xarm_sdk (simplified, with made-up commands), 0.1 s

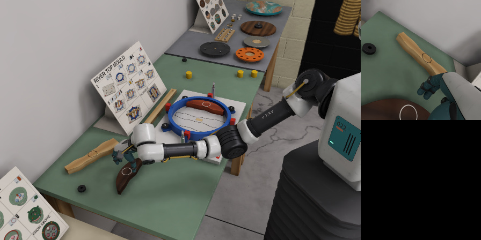R 568 -497 57, -1 0 -100, 43 -90 -1, 65, tips 15 7 124, 23 86 125, 6 87 125, -10 41 66, -22 39 60. Base. Camera 779 394 970, -35 -70 -61, -89 45 -1
arm.set_servo_cartesian([568.4, -496.5, 56.5, -179.6, 0.2, 25.6])
arm.set_gripper_position(575)
arm.move_thumb(14.6, 6.7, 124.4)
arm.move_index(23.4, 86.5, 125.4)
arm.move_middle(6.4, 86.9, 125.3)
arm.move_ring(-9.8, 40.6, 66.4)
arm.move_little(-21.6, 39.5, 59.6)
base.move(0.0, 0.0, 0.0)

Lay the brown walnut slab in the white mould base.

arm.set_servo_cartesian([568.9, -496.7, 55.9, -179.5, 0.2, 25.6])
arm.move_thumb(14.7, 6.6, 124.4)
arm.move_index(23.3, 86.6, 125.3)
arm.move_middle(6.3, 86.5, 125.3)
arm.move_ring(-9.8, 40.6, 66.5)
arm.move_little(-21.4, 39.5, 59.7)
base.move(0.0, 0.1, 0.0)
